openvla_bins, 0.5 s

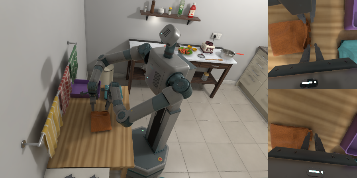R -362 173 1558, -13 75 65, -19 -66 73, 20. L -246 168 1585, -34 74 58, -19 -66 73, 20. Base. Camera 1238, 13 -75 -65

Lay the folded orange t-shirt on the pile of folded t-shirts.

136 124 94 129 127 127 84 136 124 93 130 128 128 84 128 128 128
